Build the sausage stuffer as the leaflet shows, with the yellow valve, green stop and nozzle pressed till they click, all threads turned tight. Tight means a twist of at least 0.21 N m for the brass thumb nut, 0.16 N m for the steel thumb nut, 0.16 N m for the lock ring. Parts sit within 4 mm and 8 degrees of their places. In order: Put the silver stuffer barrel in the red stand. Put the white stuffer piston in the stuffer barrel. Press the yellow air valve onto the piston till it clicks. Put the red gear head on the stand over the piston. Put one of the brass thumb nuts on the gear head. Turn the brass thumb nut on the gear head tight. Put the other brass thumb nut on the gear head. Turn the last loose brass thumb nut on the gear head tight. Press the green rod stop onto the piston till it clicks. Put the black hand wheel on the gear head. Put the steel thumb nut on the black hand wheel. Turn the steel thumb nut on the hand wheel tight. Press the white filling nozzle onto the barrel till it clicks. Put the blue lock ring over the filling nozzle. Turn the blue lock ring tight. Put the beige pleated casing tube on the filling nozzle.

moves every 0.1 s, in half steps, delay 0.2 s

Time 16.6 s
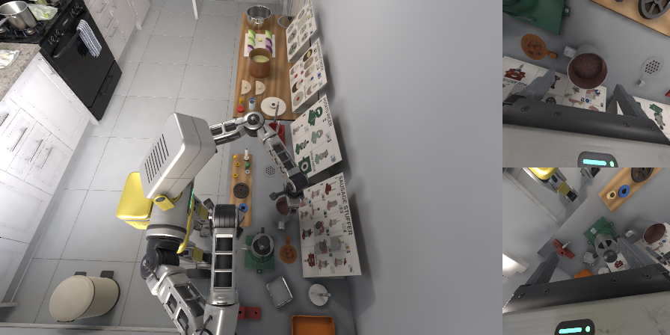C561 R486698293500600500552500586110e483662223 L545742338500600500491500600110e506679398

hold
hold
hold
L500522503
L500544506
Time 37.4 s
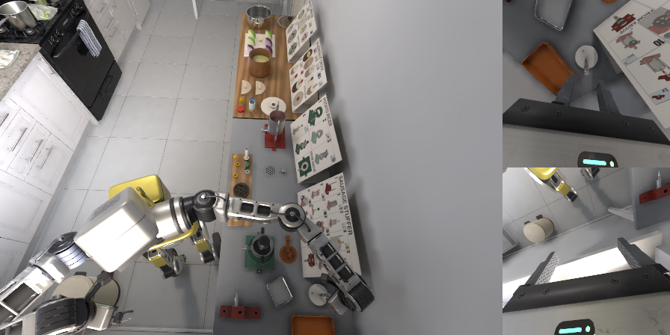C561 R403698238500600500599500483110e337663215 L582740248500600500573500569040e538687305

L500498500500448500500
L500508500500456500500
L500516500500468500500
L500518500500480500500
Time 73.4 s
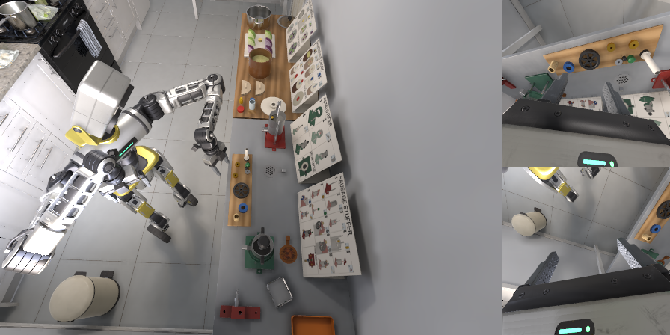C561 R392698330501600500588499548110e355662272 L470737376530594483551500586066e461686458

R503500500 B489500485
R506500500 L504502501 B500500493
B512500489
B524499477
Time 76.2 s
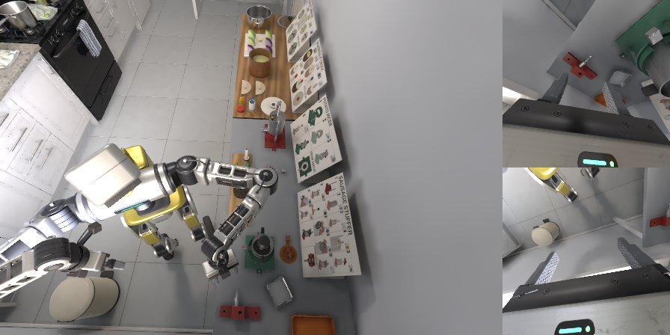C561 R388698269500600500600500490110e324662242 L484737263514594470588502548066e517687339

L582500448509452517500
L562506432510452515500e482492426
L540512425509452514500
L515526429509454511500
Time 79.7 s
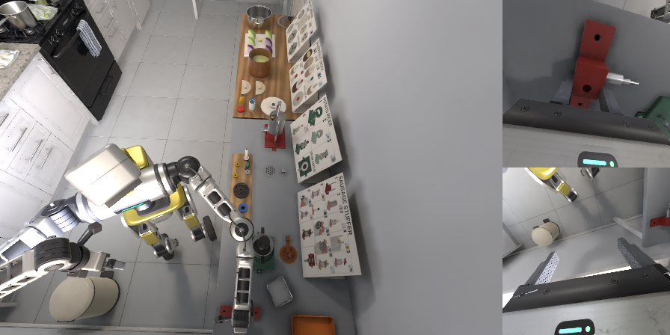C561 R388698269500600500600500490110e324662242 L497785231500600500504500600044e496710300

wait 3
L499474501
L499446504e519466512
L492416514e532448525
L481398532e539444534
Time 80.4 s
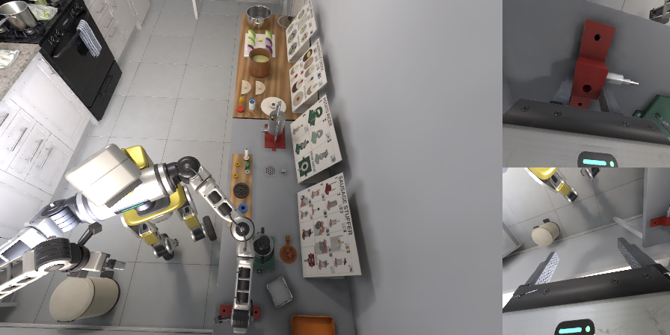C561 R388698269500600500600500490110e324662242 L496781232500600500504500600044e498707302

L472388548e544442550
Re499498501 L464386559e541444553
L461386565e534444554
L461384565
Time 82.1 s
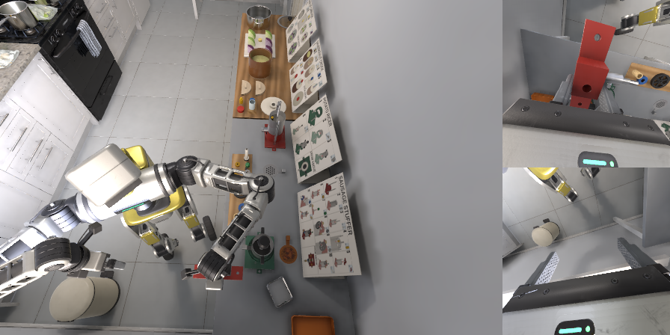C561 R388698269500600500600500491110e324662242 L477718265500600500503500600044e512677327

L499494507 B466499538
L499494507 B456498549
L500494506 B448498558
R500500503 B442497566
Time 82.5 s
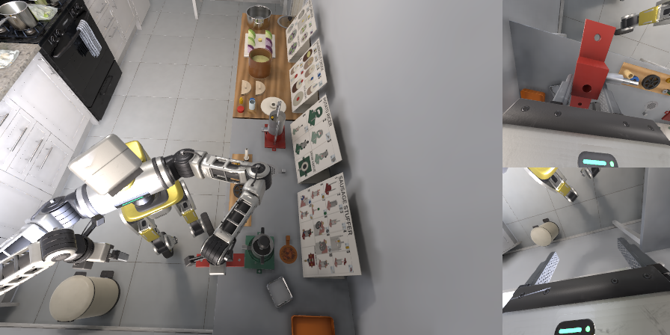C561 R389698276500600500600500497110e327662245 L478718279500600500497500600044e509677343

B438496571
B435495574
B435495574
B437495573
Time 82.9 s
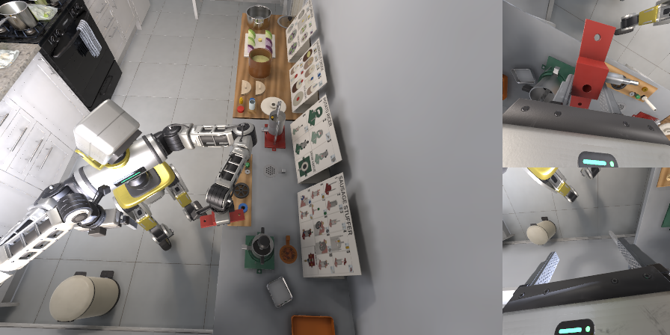C561 R390698303500600500598500520110e336662260 L476718326500600500474500597044e488677401

B441496568
B446497561
B454498552
B463498542
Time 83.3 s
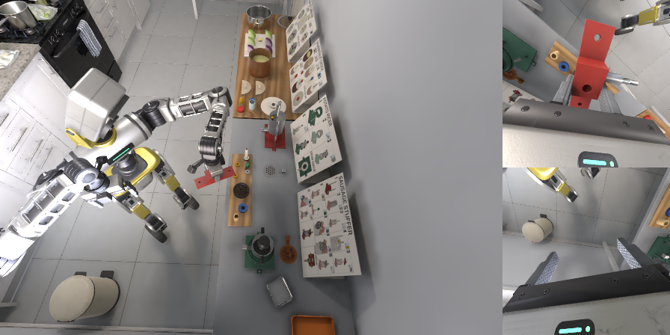C561 R383698328500600500592500540110e341662274 L463718368500600500454500589044e460677443

B474499531
R501500496 B485500518
L501498496 B497500508
B509500509
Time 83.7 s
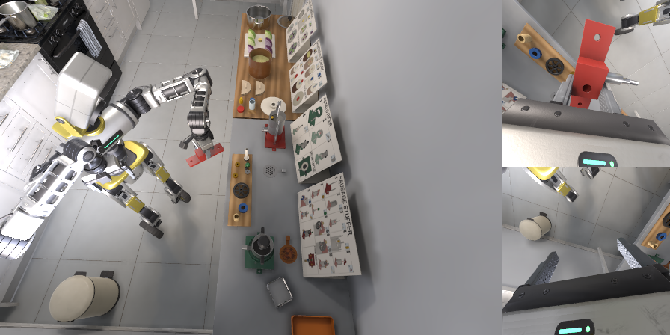C561 R378698340500600500587500550110e342662280 L452718389500600500445501583044e445677459

R501502496 B521500521
B532501535
R504500501 L504498501 B541502547
B549503557
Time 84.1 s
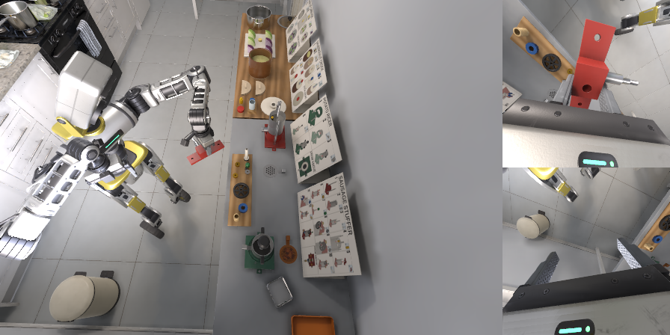C561 R382698339501600500584499554110e349662279 L455718391501600500441500581044e445677461

R501500501 L501496501 B556504565
B562504571
B565504574
B565505575
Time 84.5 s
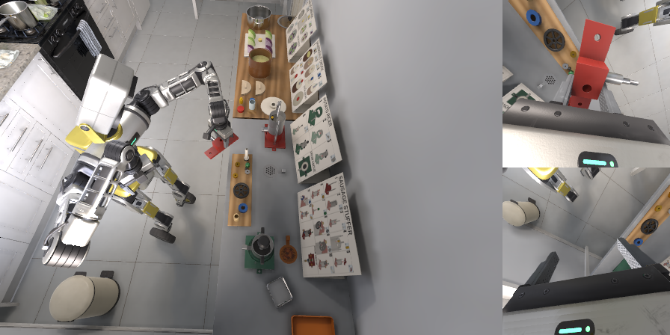C561 R416698340500600500572500569110e401662274 L477718405500600500427500568044e454677473

L499496501 B563505573
B560504569
B555503563
B548503555
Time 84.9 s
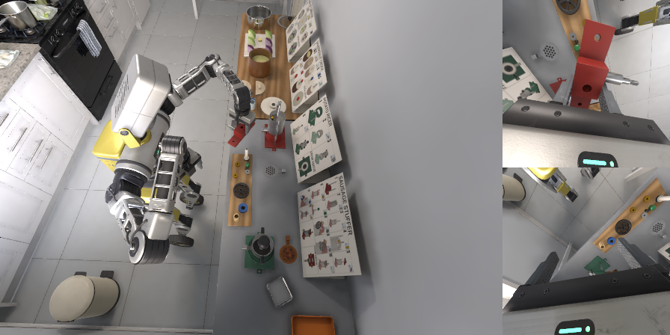C561 R453698348500600500555500583110e452662280 L498718425500600500413500550044e460677487

B539502545
B528501533
L497494497 B517500520
hold
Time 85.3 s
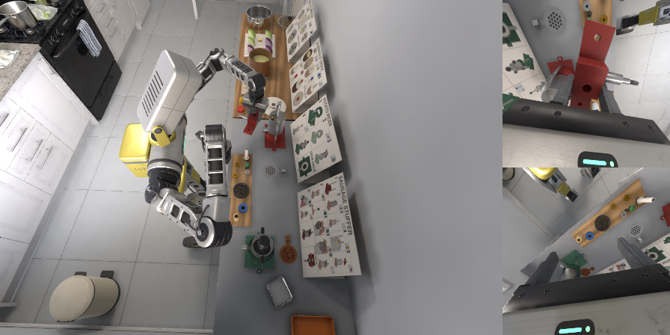C561 R478698359500600500541500591110e484662290 L510718442500600500407500536044e463677496

R496500496 L497494494
hold
hold
L501498501
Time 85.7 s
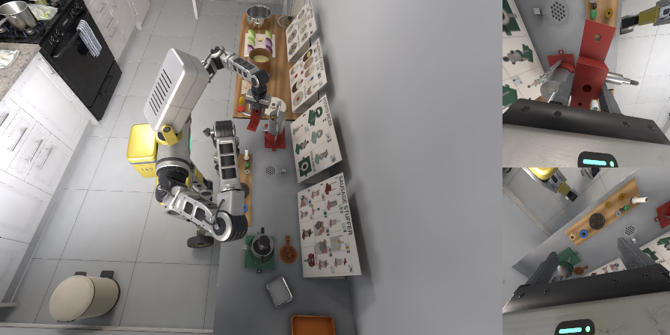C561 R480698361500600500539500592110e487662291 L511718444500600500406500534044e463677497

hold
hold
L500494503
L508486518500494500500
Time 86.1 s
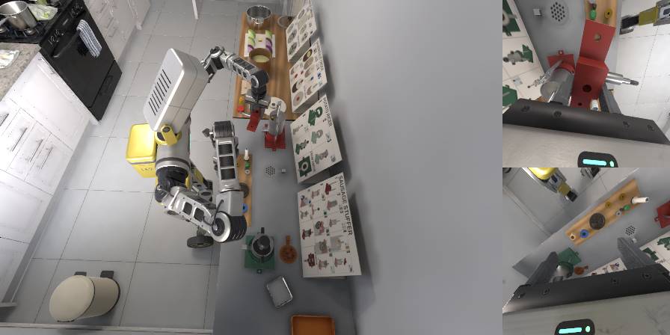C561 R480698361500600500539500592110e486662291 L511718444500600500406500534044e463677496

L517474538500486500500
L524464556500478500500
L530460567500470500500
L530460564500470500500
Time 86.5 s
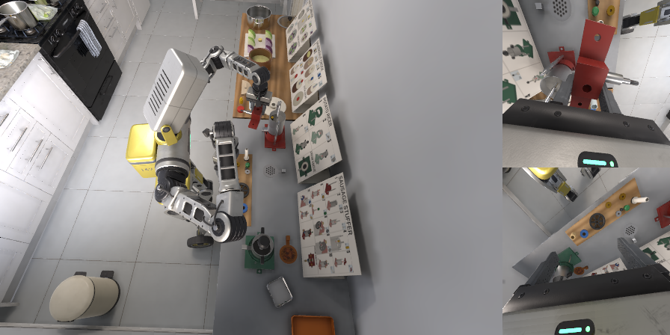C561 R480698361500600500539500592110e487662291 L514715450500600500404500527044e461677498

L526464557500474500500
L520470546500482500500
L515478533500488500500
L509486517
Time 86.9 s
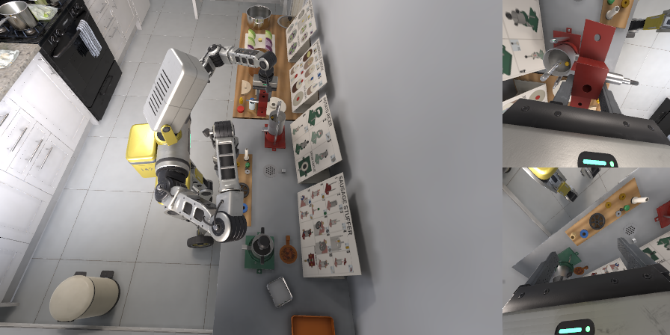C561 R480698361500600500539500592110e487662291 L519708462500600500400500508044e460675498

hold
L499496499
hold
hold
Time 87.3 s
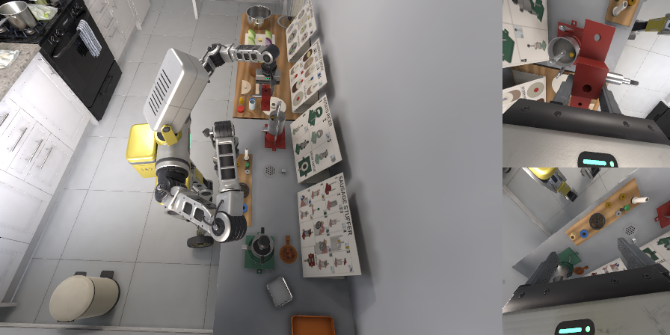C561 R480698361500600500539500592110e487662291 L522706467500600500400500503044e461675497

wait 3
L499496499
hold
hold
L521496498
L545496499
L558498497
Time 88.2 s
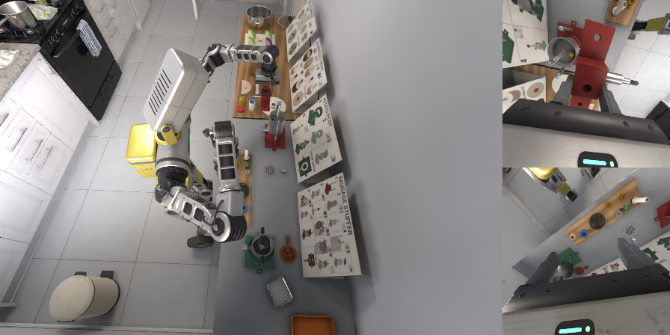C561 R480698361500600500539500592110e487662291 L522706467500600500400500503044e462675496

L559498498e537488461
L559498498e535488456
L555500500
L537508499
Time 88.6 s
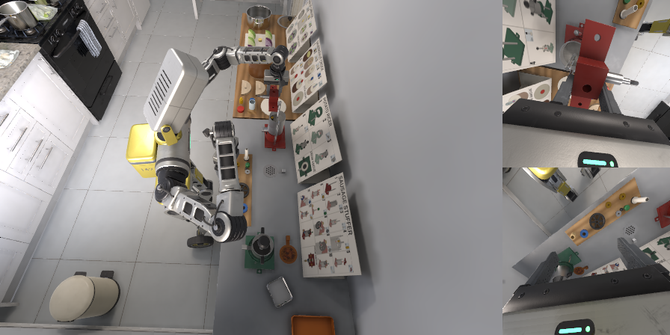C561 R480698361500600500539500592110e487662291 L533706467499600500400499503044e468673490

L517514499
L506510500
hold
hold
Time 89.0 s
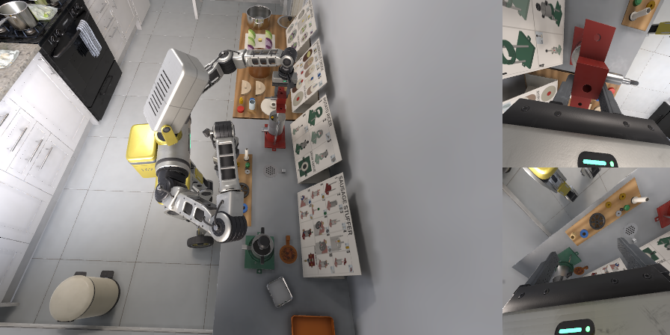C561 R480698361500600500539500592110e487662291 L541709466499600500400499503044e474674484

hold
L499502499
L500508500500500497500
L500512500
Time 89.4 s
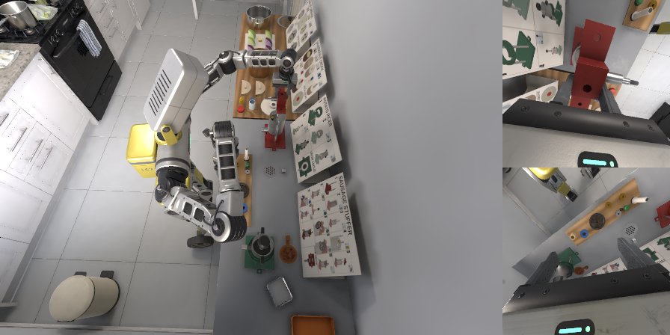C561 R480698361500600500539500592110e487662291 L541709466500600500400500503044e474674484

L499510499
L499504499
hold
L499496499499500501500
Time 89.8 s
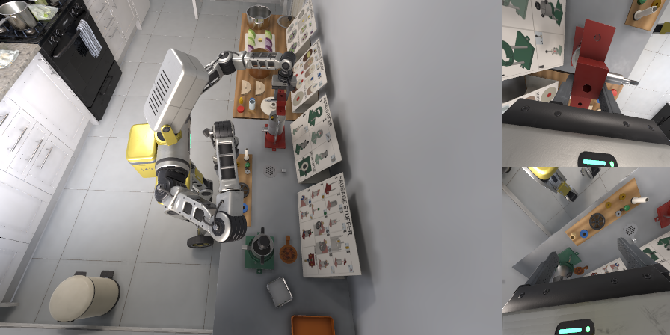C561 R480698361500600500539500592110e487662291 L541713466501600500400501503044e474675485

hold
hold
L500514500
L500532500
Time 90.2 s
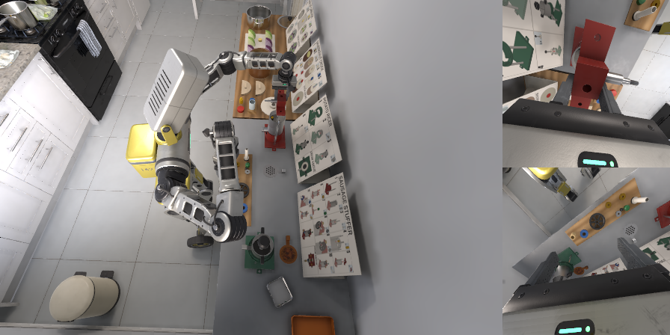C561 R480698361500600500539500592110e487662291 L541713466500600500400500503044e474676485

L500540500
L499538499
L499536499
L499530499
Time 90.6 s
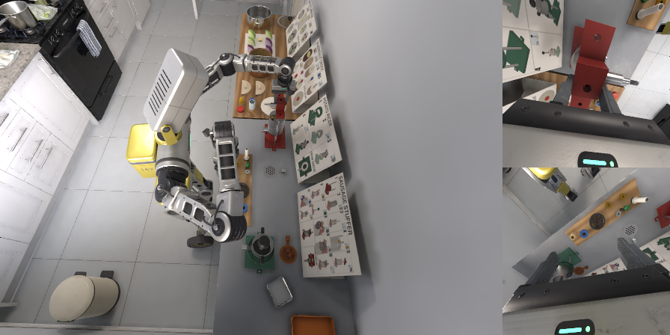C561 R480698361500600500539500592110e487662291 L542720466500600500400500503044e474679487

L499516499
hold
hold
hold
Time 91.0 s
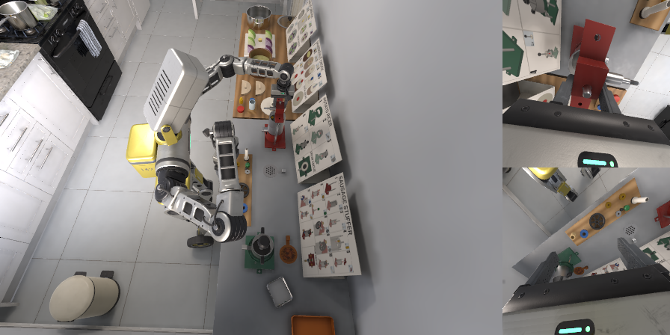C561 R480698361500600500539500592110e487662291 L541726466500600500400500503044e473682488

hold
L500498500
L500502500
L499506499
L499508499
L499508499e499500501
L500508500e500496500
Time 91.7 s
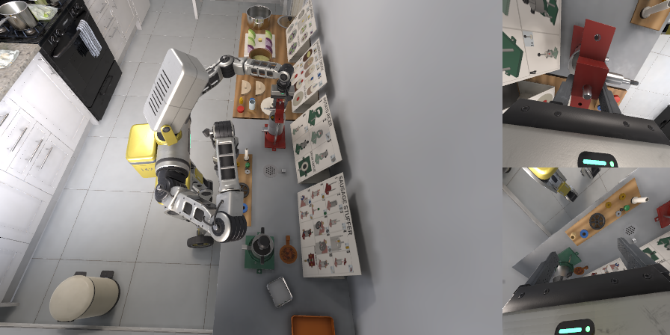C561 R480698361500600500539500592110e487662291 L542727466500600500400500503044e473683488

L500506500
L499506499
L499508499
L499508499
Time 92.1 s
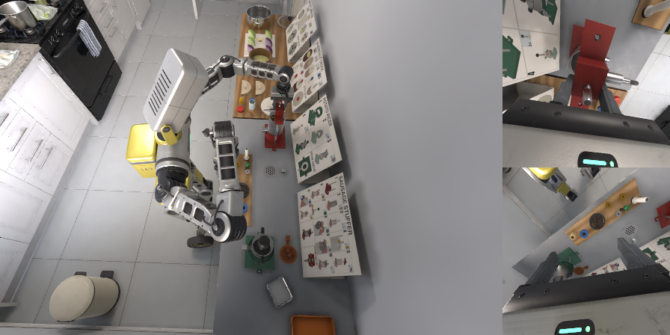C561 R480698361500600500539500592110e487662291 L542730466500600500400500503044e473683488

L499506499
L500506500
L500506500
L500506500
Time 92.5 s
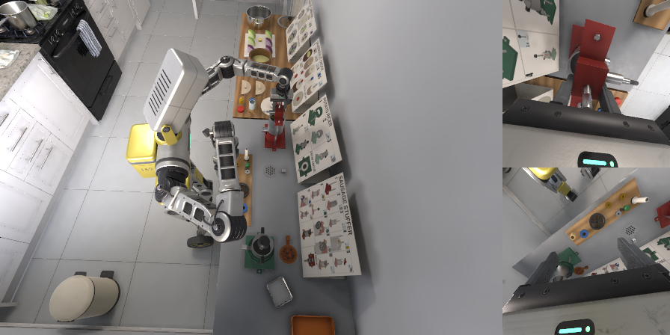C561 R480698361500600500539500592110e487662291 L542733466500600500400500503044e473684489

L499506499
L497506500
L500496500
hold
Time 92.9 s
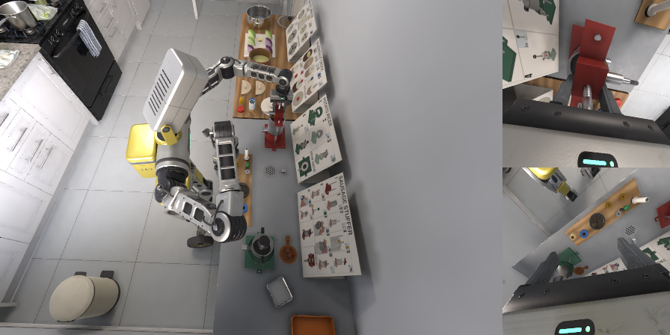C561 R480698361500600500539500592110e487662291 L542734466501600500400501503044e473685489

hold
L499496499
hold
hold
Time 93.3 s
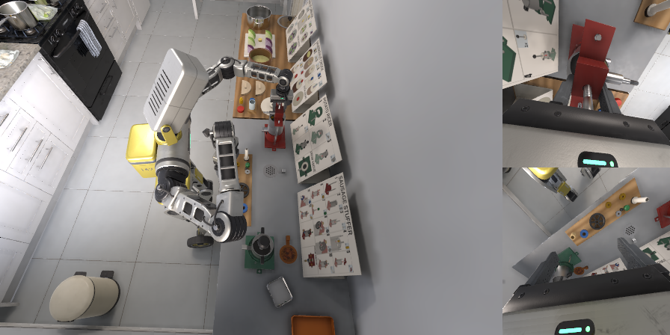C561 R480698361500600500539500592110e487662291 L542734466500600500400500503044e473685489

L497500500
L497502500
hold
L499506499500500500522
hold
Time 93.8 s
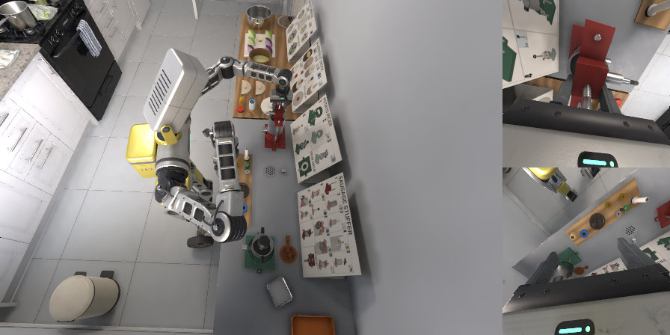C561 R480698361500600500539500592110e487662291 L542734466501600500400501503044e473685489

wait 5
L501500501
hold
hold
hold
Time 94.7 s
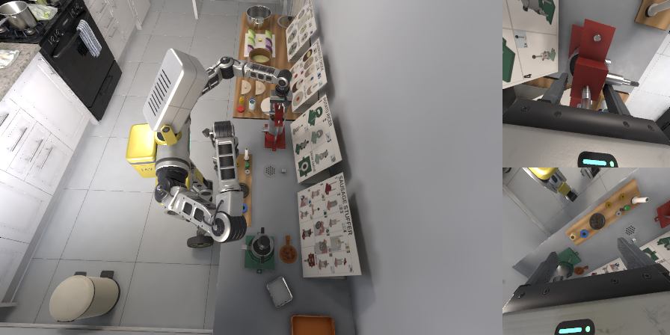C561 R480698361500600500539500592110e487662291 L541735466501600500400501503066e473685489

L500476500
L500450500
L497432497
L491428492500504500500
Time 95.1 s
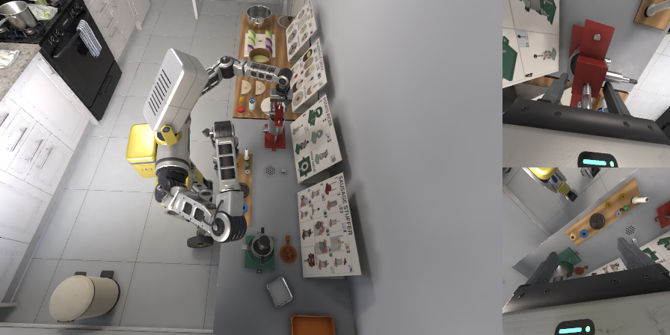C561 R480698361500600500539500592110e487662291 L541730466501600500400501503066e473683489

L481446479501508501500
L466472466501512501500
L450504451500518500500e481498520
L437528438500524500500e475506526
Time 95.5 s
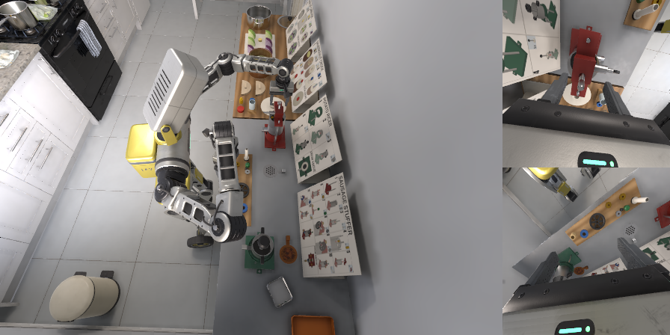C561 R480698361500600500539500592110e487662291 L538719463500600500400500507066e473679488

L428546427500532500500e481516523
L423552422499538501476e485518519
L420556419499542501500
L421558420499544501500
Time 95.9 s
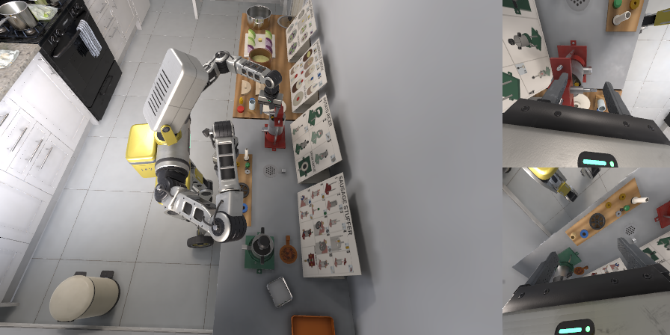C561 R480698361500600500539500592110e487662291 L524725449501600501404501527066e468680493

L423562422499546501500
L424566423499546501500
L427574429500544500500
L431580433500542500500
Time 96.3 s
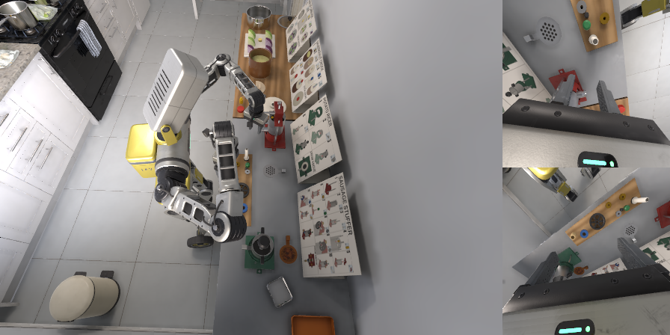C561 R480698361500600500539500592110e487662291 L507738432501600500418501558042e468685494

L439588440499540501500e532536467
L446594446499536501500
L455588455500528500500
L465578464500520500500
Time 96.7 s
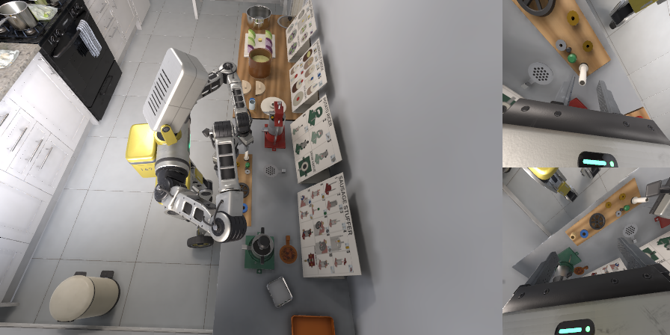C561 R480698361500600500539500592110e487662291 L493756418501600500440500580042e474692488

L480564478500512500500
L490548490500506500500
L497526497
L500508500
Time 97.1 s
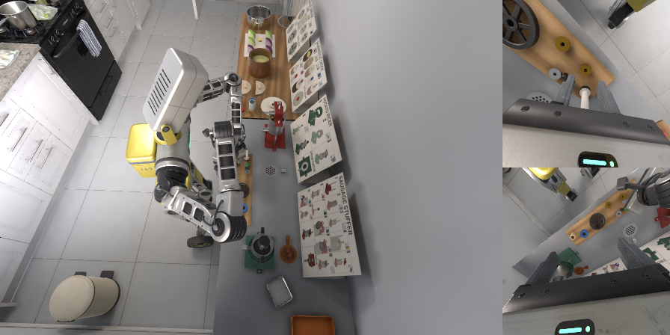C561 R480698361500600500539500592110e487662291 L486772411500600501451500587042e479702482

hold
hold
hold
L503516500
L503532500
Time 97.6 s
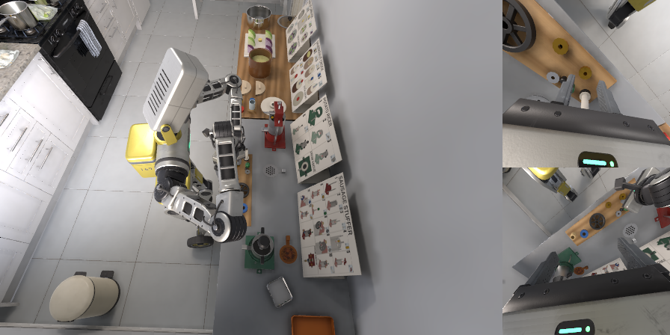C561 R480698361500600500539500592110e487662291 L486775411501600500452500588042e479704481

L501542499e503516494
L501542499
L501538501
L500532500
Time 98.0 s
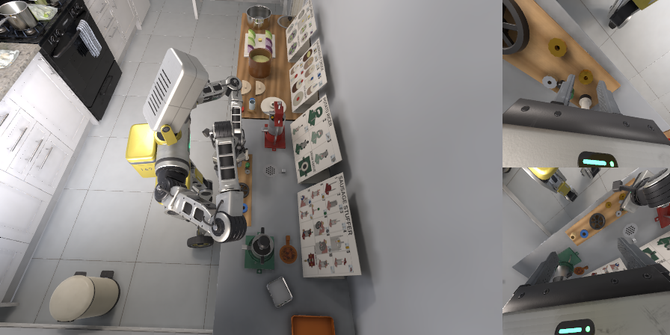C561 R480698361500600500539500592110e487662291 L487782411500600500452500588042e479707480

L500520500
hold
hold
L500500500500500500460
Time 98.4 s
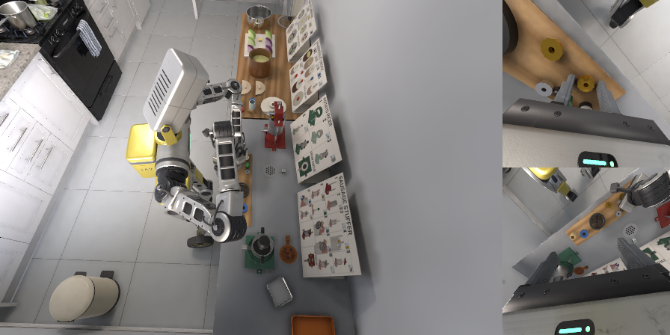C561 R480698361500600500539500592110e487662291 L487787411500600500452500588042e479710479

L500500500500500500460
L500500500500500500471
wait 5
L499474501
L499446504500498500500
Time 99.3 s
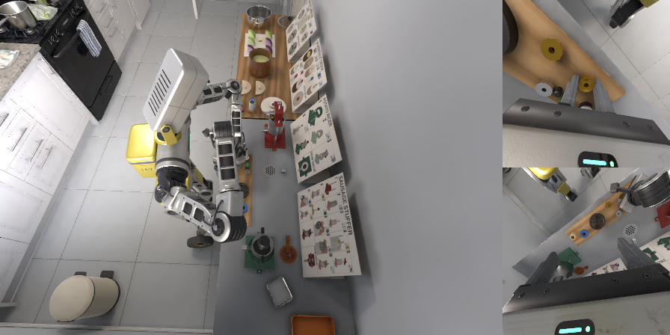C561 R480698361500600500539500592110e487662291 L487787411501600500452500588028e479710479

L499422516500490500500
L498406528499482501500e481446537
L499394545499472501500e468438549
L496388557500464500500e458436554
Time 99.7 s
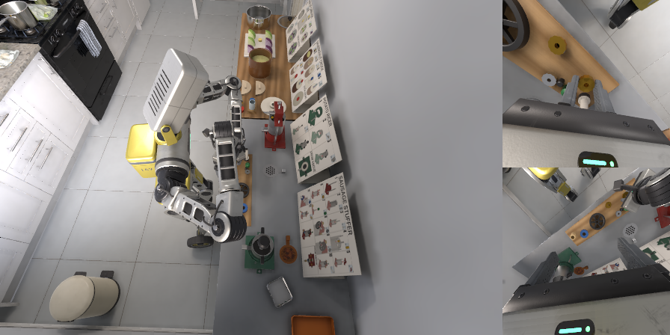C561 R480698361500600500539500592110e487662291 L486777413501600500449500586028e478705482

L495388561501458501500e448440553
L498388561501456501500e445444547
L503390564501452501500e442450541
L515394569501448501500
